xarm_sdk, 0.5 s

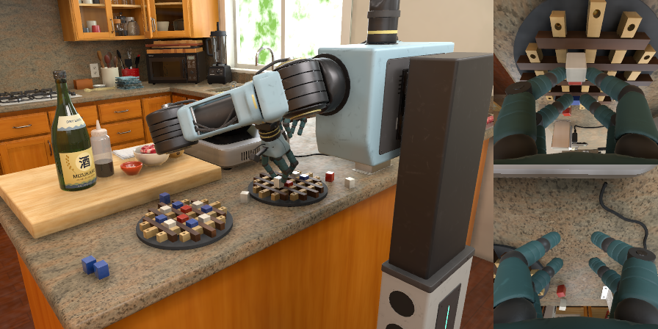R 534 -235 120, -1 0 -100, 3 -100 0, 34, tips 19 -25 131, 19 25 131, -19 25 131, -19 -25 131. L 337 7 71, 1 -37 -93, 100 4 0, 19, tips 18 18 131, 19 -17 131, -19 -11 129, -19 13 129. Base. Camera -427 784 469, 73 -61 -32, -65 -76 -2
right.set_servo_cartesian([534.0, -234.7, 119.6, -180.0, 0.3, 1.5])
right.set_gripper_position(261)
right.move_thumb(18.6, -25.1, 131.3)
right.move_index(18.6, 25.3, 130.6)
right.move_middle(-18.6, 24.9, 130.9)
right.move_ring(-18.6, -24.8, 131.0)
left.set_servo_cartesian([337.2, 7.1, 71.2, -179.9, 21.6, 92.2])
left.set_gripper_position(141)
left.move_thumb(18.4, 17.5, 131.3)
left.move_index(18.6, -17.2, 131.4)
left.move_middle(-18.6, -10.7, 129.3)
left.move_ring(-18.6, 12.9, 129.3)
base.move(0.0, 0.0, 0.0)

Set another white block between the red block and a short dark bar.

right.set_servo_cartesian([534.3, -234.9, 119.5, -180.0, 0.3, 1.5])
right.set_gripper_position(262)
right.move_thumb(18.6, -25.5, 130.9)
right.move_index(18.6, 25.4, 130.6)
right.move_middle(-18.6, 24.3, 130.3)
right.move_ring(-18.6, -25.1, 130.9)
left.set_servo_cartesian([336.3, 5.1, 58.1, -180.1, 19.0, 91.5])
left.set_gripper_position(27)
left.move_thumb(18.4, 13.4, 130.2)
left.move_index(18.6, -11.0, 129.3)
left.move_middle(-18.6, -9.6, 129.3)
left.move_ring(-18.6, 11.9, 129.3)
base.move(0.1, 0.2, 0.0)
